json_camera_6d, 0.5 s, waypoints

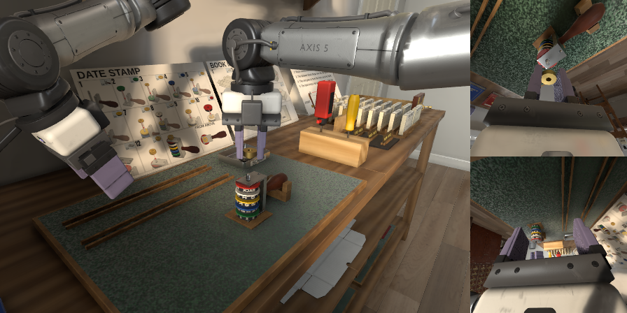R -189 24 413, 28 71 64, -75 -25 61, 80. L 26 -13 515, -1 93 37, 100 2 -3, 24. Base. Camera 1157, 1 -93 -37
{"right": {"position": [-0.189, 0.024, 0.413], "rotation": [-0.599, 0.654, -0.462, -0.749, -0.253, 0.612], "gripper": 0.080}, "left": {"position": [0.026, -0.013, 0.515], "rotation": [0.041, -0.374, 0.927, 0.999, 0.025, -0.035], "gripper": 0.024}, "base": [0.000, 0.000, 0.000]}

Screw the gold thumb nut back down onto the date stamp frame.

{"right": {"position": [-0.189, 0.024, 0.414], "rotation": [-0.599, 0.654, -0.462, -0.749, -0.254, 0.612], "gripper": 0.080}, "left": {"position": [0.024, -0.004, 0.516], "rotation": [-0.131, -0.373, 0.919, 0.991, -0.042, 0.124], "gripper": 0.018}, "base": [0.000, 0.000, 0.000]}
